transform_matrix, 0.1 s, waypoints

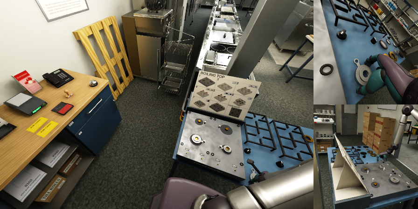R 375 -346 18, 0 0 -100, 65 -76 0, 79, tips 15 0 125, 24 94 126, 6 94 126, -10 40 66, -22 39 60. Base. Camera 16 179 885, 62 23 -75, 35 -94 0
matrix: 0.764 0.645 0.004 0.375 0.645 -0.764 0.002 -0.346 0.004 0.001 -1.000 0.018; gripper: 0.079; thumb: 0.015 0.000 0.125; index: 0.024 0.094 0.126; middle: 0.006 0.094 0.126; ring: -0.010 0.040 0.066; little: -0.022 0.039 0.060
base: 0.000 0.000 0.000

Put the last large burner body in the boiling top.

matrix: 0.764 0.645 0.004 0.374 0.645 -0.764 0.001 -0.346 0.004 0.002 -1.000 0.016; gripper: 0.073; thumb: 0.015 0.004 0.124; index: 0.024 0.090 0.126; middle: 0.006 0.089 0.126; little: -0.021 0.039 0.059
base: 0.000 0.001 0.000
